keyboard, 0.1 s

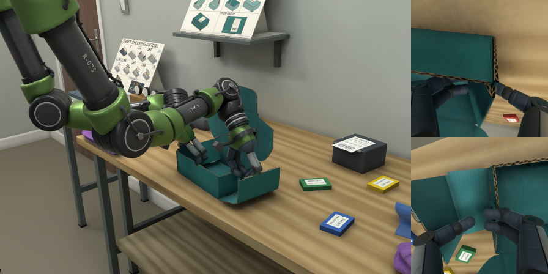R 89 519 1059, 8 100 -1, -52 5 85, 13, tips 0 -16 129, 12 14 131, -12 14 131. L -49 549 1255, 37 92 12, -51 10 85, 31, tips 0 23 128, 12 -26 130, -12 -23 130. Base. Camera 575, -1 35 94, 100 4 0

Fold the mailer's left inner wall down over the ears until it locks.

R> z4 L> x5 thumb 0 -2 0 index 0 2 -1
